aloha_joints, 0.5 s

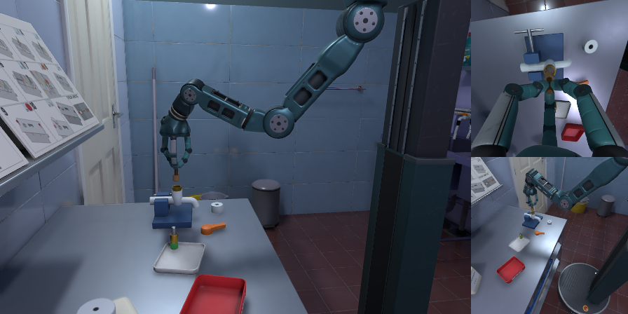R joints 5 32 84 -16 -79 -157, 600 -72 184, 1 0 -100, -87 50 -1, 5, tips 0 -10 151, 9 5 152, -10 6 151. Torso joints 769. Base. Camera 438 945 458, -3 -97 -24, -100 2 1
[0.079, 0.551, 1.472, -0.284, -1.375, -2.739, 0.03, 0.000, -0.010, 0.151, 0.009, 0.005, 0.152, -0.010, 0.006, 0.151, 0.769, 0.000, 0.000, 0.000]

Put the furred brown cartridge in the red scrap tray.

[-0.050, 0.491, 1.641, -0.287, -1.486, -2.762, 0.10, 0.000, 0.008, 0.140, -0.018, -0.010, 0.131, 0.016, -0.008, 0.131, 0.769, 0.000, 0.000, 0.000]
